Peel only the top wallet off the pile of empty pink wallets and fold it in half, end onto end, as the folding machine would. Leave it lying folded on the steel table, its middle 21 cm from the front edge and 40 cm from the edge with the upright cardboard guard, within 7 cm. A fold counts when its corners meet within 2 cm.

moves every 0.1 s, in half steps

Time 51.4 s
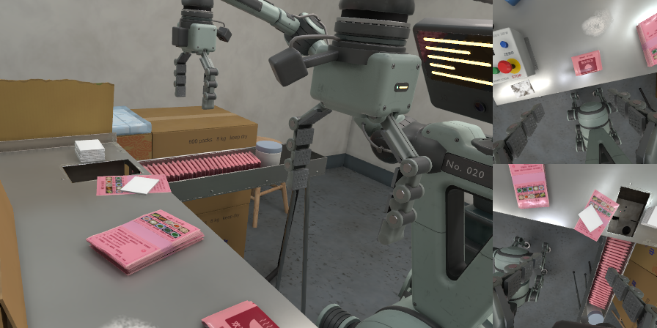C520 R475545463500600500444500583116e537506516 L527545343500600500444500583116e610499338

hold
R500496500 L500496500
R500484500e500484500 L500484500e500484500
R500466500e500466500 L500468500e500466500
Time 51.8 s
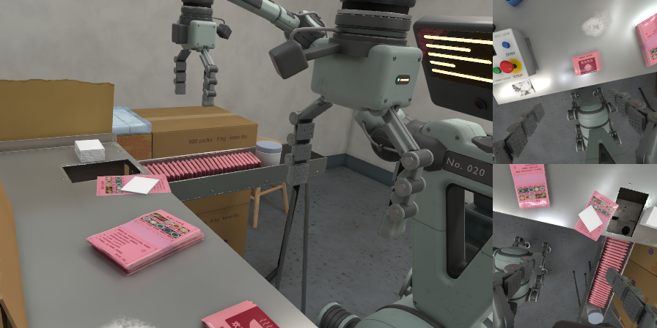C520 R475542463500600500444500583116e538504516 L527542343500600500444500583116e610497338

R500452500e502456499 L500454500e500456500
R500450500e500454497 L500450500e498456501
R500452500e500456497 L500450500e500456503
R500458500e500458500 L500456500e500460500
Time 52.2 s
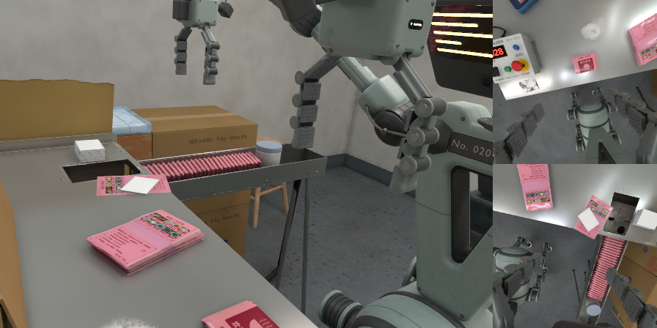C520 R475531463500600500444500583116e538494515 L527531343500600500444500583116e610488338

R500462500e500460500 L500462500e500460500
R500462500e500460500 L500462500e500460500
R500460500e500460500 L500460500e500460500
R500466500e500462503 L500466500e500460497
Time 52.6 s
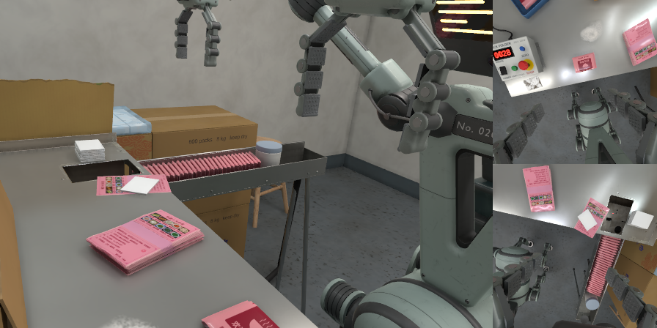C520 R475523463500600500444500583116e538485515 L527523343500600500444500583116e610479338

R500480500e499472506 L500482500e502470496
hold
hold
hold
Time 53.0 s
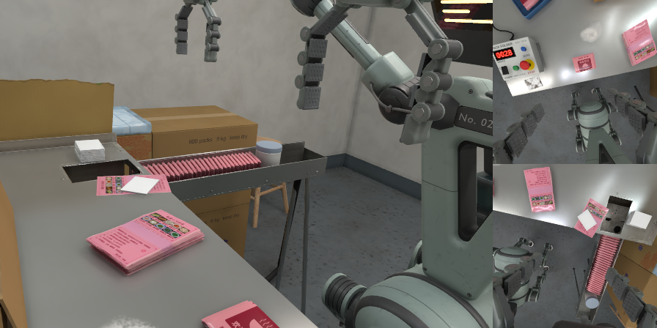C520 R475521463500600500444500583116e537482516 L527522343500600500444500583116e610475338

hold
hold
R503518485496512501489
R504538469490524500474
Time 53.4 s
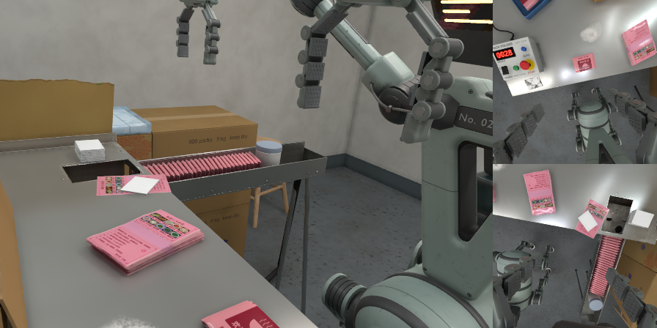C520 R475524460500600498449502586116e538482516 L527521343500600500444500583116e610475338

R504548462487530500500
R504550456487532500460
R506552455486534501500
R506552458486534501460
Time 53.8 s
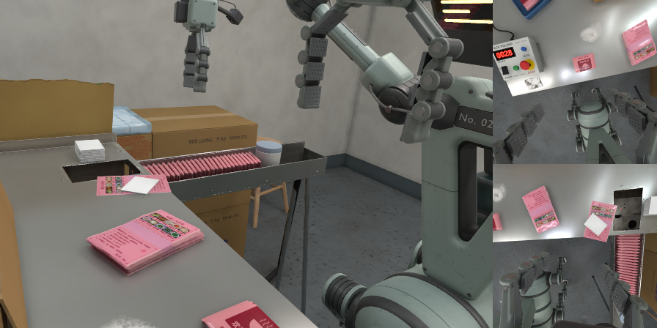C520 R476535451497599488472510595090e537485518 L527522343500600500444500583116e610475338

R506552458484534499465
R504552456484534499465
R504552456486534501500
R504552456486532501480
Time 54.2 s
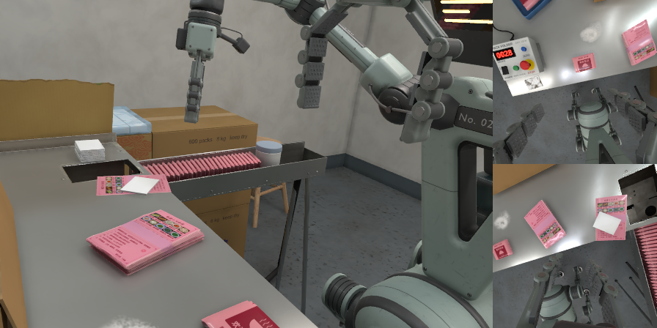C520 R477547441493598479498521598047e536488520 L527521343500600500444500583116e610475338

R504552456484532502500
R504550456484534502477
R506550458486534501500
R506552458484534499500
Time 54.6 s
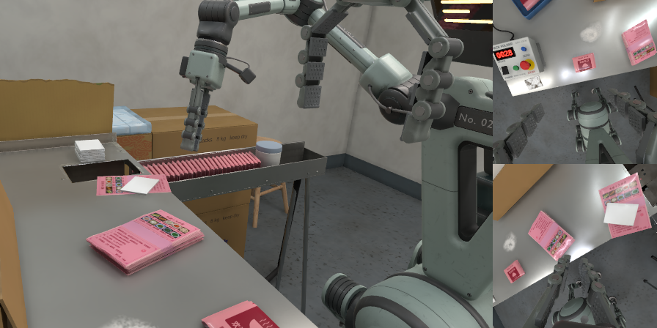C520 R478559431486595471522531592020e534489519 L527521343500600500444500583116e610475338

R504552456486534501500
R504550456486534501500
R504550456486534501500
R504550459486532501500
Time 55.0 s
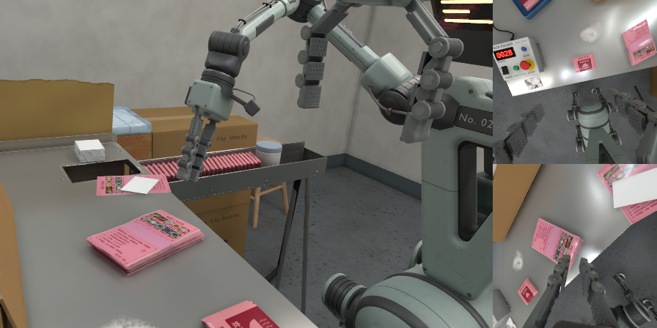C520 R479570422477591466545541580020e533486514 L527521343500600500444500583116e610475338

R503544465487528500500
R502532473490522500500
R502518486
R501506494498504501500
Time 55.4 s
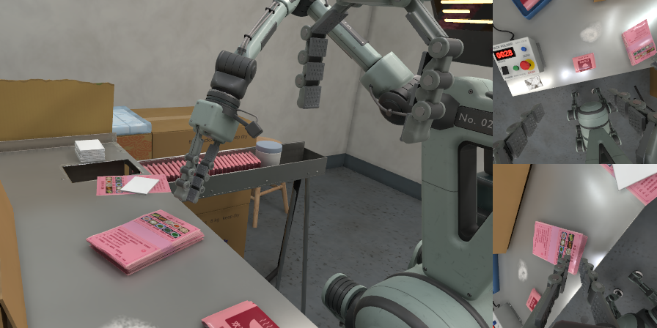C520 R480576417472589464555545571020e531483506 L527521343500600500444500583116e610475338

hold
hold
hold
R492528493500498500500e480522497
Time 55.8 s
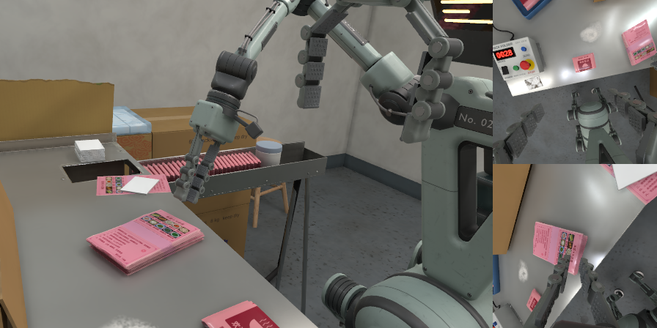C520 R479577416472589464555546570020e531482506 L527521343500600500444500583116e610475338

R486554485e466534486
R489550489
R495528494
R498512497
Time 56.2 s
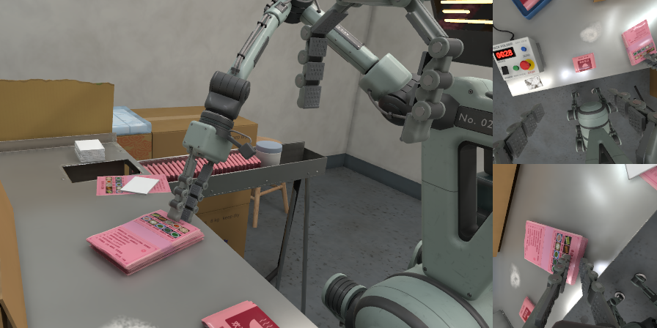C520 R477586414472589464554545571020e526487502 L527521343500600500444500583116e610475338

R497508500498500501497
R500504503494500505500e501504512
R504502505489500509500e504508525
R505502504489500509500
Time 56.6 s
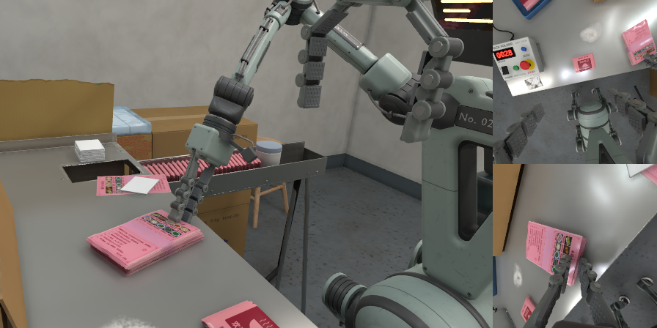C520 R478587415468586459552551568017e526488504 L527521343500600500444500583116e610475338

R502502503490500507496e504514525
R501500502487500510500
R504502505484500512500
R504502505486500511500
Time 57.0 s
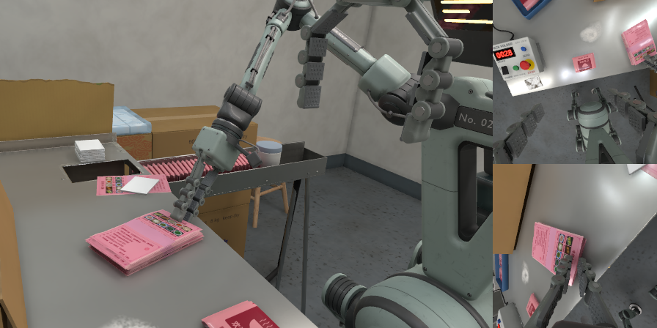C520 R478587416462578451548562562013e527491511 L527521343500600500444500583116e610475338

R502502503487500510497
R502504503486500511500
R502502503484500512500
R502502503486500511500
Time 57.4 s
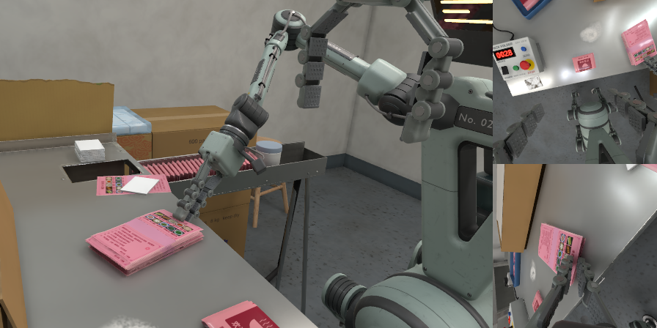C520 R479588416456569443542572555010e527504522 L527521343500600500444500583116e610475338

R501500502487500510500
R503500500483498513500
R502498503475498519500
R502496506471500522500
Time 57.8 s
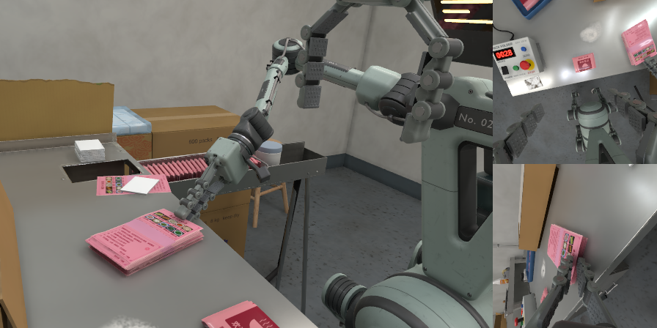C520 R479587417449554433533584543010e530522533 L527521343500600500444500583116e610475338

R502494506473500521500
R501494502483500513500
hold
hold
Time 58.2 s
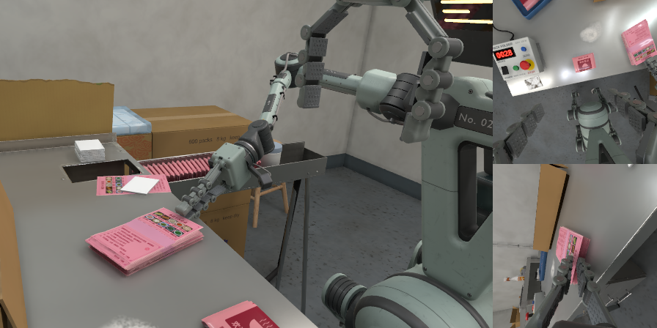C520 R480587417445542428526591533010e534531538 L527521343500600500444500583116e610475338

R500500500500500500491
hold
hold
hold
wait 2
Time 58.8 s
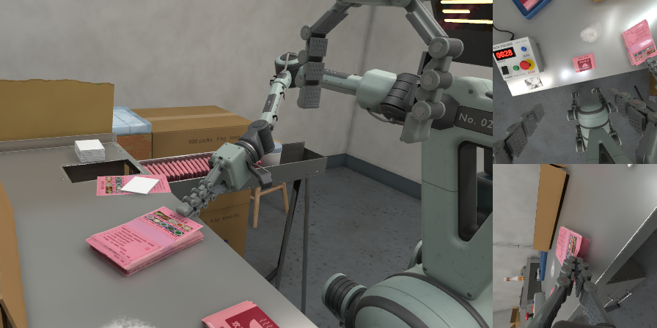C520 R480587417445542428526591533002e534531538 L527521343500600500444500583116e610475338

hold
hold
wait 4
R499478498
R498456497
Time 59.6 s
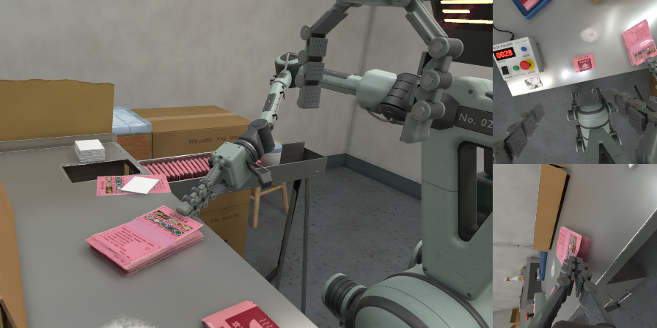C520 R479585417445542428526591533002e535531539 L527522343500600500444500583116e610475338

R494446492508500494500
R490444487516500488500
R489444486521500484500
R487444483524500482500
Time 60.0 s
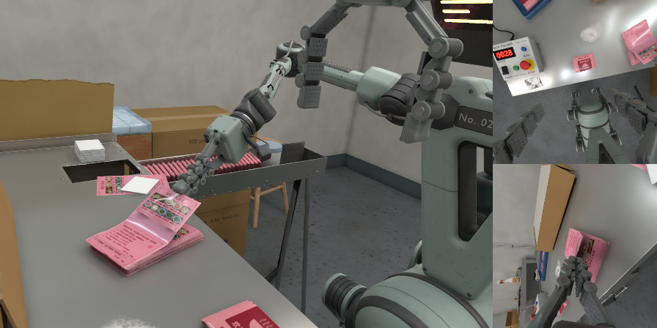C520 R478573415448553433533585542002e533521536 L527522343500600500444500583116e610475338

R483442478529500478500
R479442473530500477500
R479444473530502477500
R481448472529502478500
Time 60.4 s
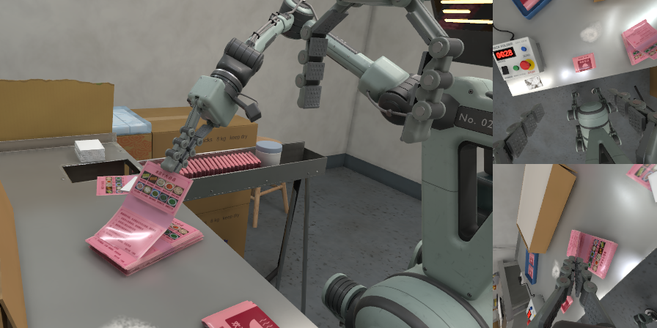C520 R473560410459575448545567559002e530495518 L527521343500600500444500583116e610475338

R480450470529500478500
R480450470529496478500
R482450473529490478500
R486460478525484481500
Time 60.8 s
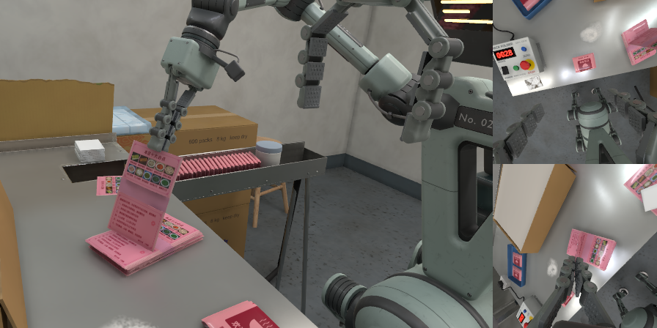C520 R468548403474590465552543574002e526485499 L527521343500600500444500583116e610475338

R487472487523480485500e478502431
R488486497520474490500e478512449
R486496505515468493500
R486500511512466496500
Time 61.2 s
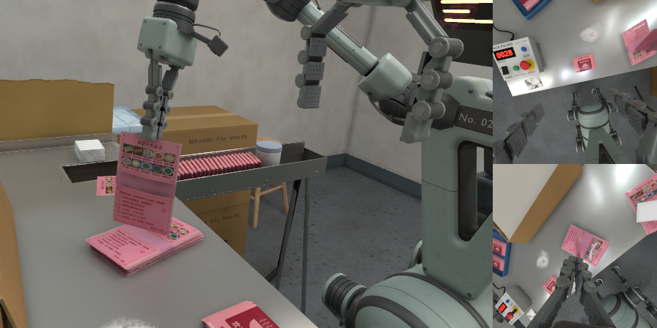C520 R466544402489596476539526588002e521487487 L527521343500600500444500583116e610475338

R485500514510466497500
R484498515510466497500
R483500518509464498500
R485500517507462500500
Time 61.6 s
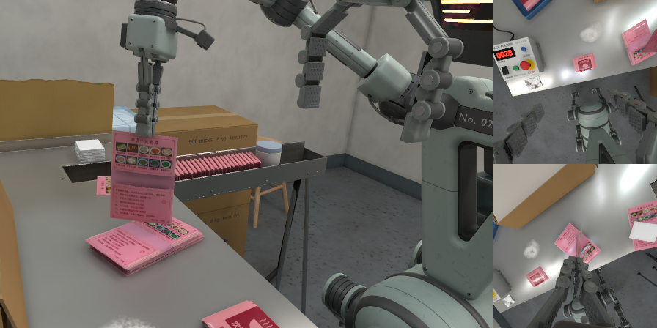C520 R463544405497598481515519597002e519490482 L527521343500600500444500583116e610475338

R486500518508464501500
R485500517508464501500
R487500515508464501500
R488500514508464501500
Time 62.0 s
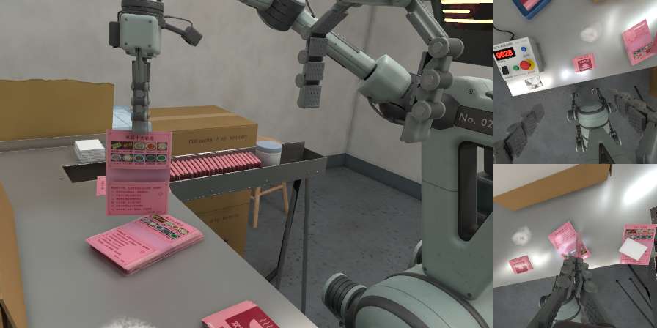C520 R459544409502599487487513598002e517492478 L527521343500600500444500583116e610475338

R488500514510464503500
R490500513510464503500e493512485
R490500510511466504500e490520487
R493500508513466507500e489522489
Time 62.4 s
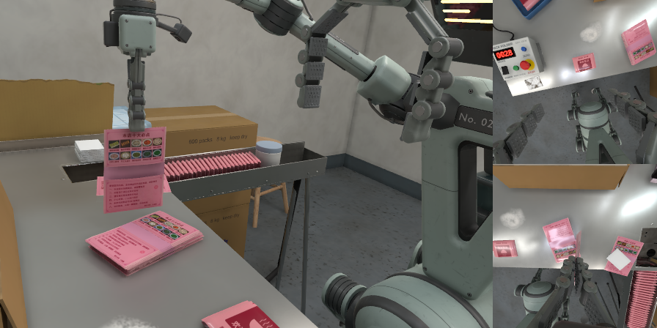C520 R457544412502600495461506592002e515495475 L527521343500600500444500583116e610475338

R496500505515466509500e487522490
R496500505516468511500e490520493
R496504505516470511500
R495504504517470512500
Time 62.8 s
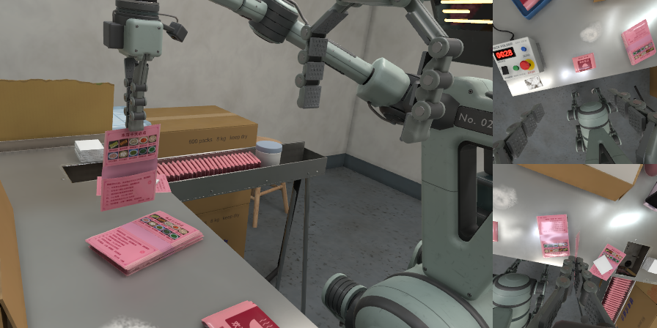C520 R456544413495600506439492579002e514499473 L527522343500600500444500583116e610475338

R497502502517470515500
R500504503517470515500e502496509
R499506506515470516500
R498506504513472517500
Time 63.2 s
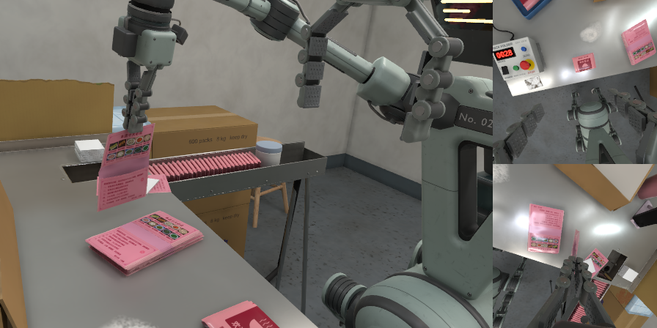C520 R456545414480597516425475561002e514497475 L527521343500600500444500583116e610475338

R499504506515474519500
R501506504514474522500
R500508503513474523500
R501508504513474523500
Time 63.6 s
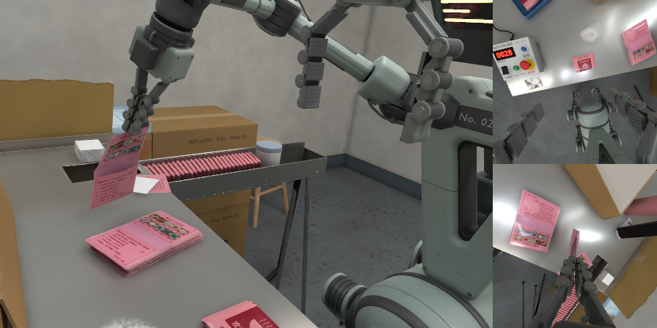C520 R456547415461590520420456541002e516495480 L527521343500600500444500583116e610475338

R502508503510474523500
R502508503508476524500
R501508504509476525500
R502510503509478528500
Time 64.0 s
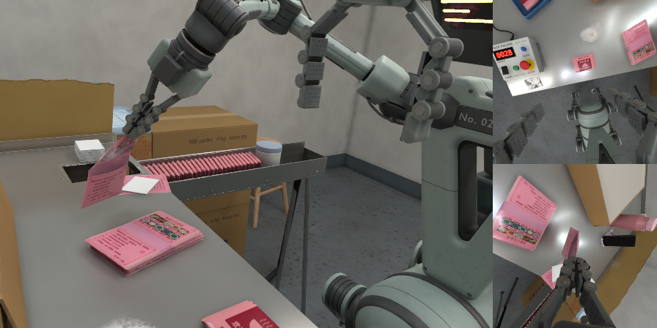C520 R456548416441579517424439522002e517494487 L527521343500600500444500583116e610475338

R502510503506478528500e502510532
R501510504506478528500
R502510503505480526500
R503506500502488516500
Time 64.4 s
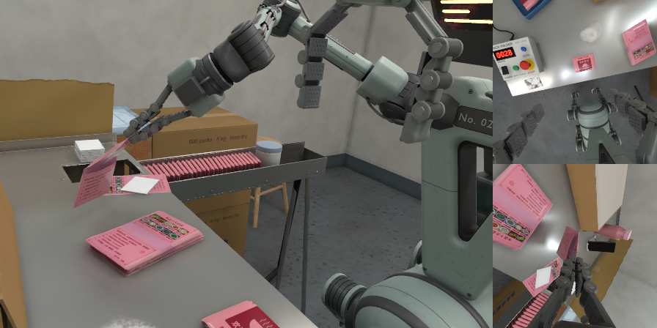C520 R456551416423563509437423507002e517496493 L527521343500600500444500583116e610475338

R502502499499496506500
hold
hold
hold
hold
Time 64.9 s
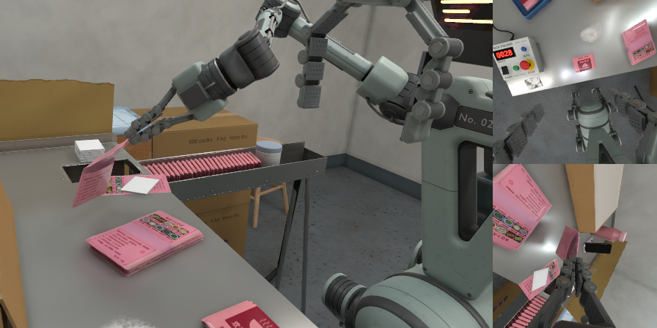C520 R457551416422562508439421507002e518496494 L527521343500600500444500583116e610475338

hold
hold
R484516502503500513500
R471534505504500528500
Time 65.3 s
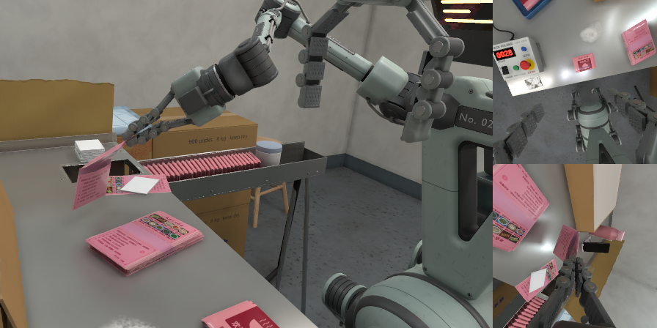C520 R454553417418556509444417506002e517497493 L527521343500600500444500583116e610475338

R464540502503500530500
R461538502504500528500
R458536504502500526500
R458538504501498522500
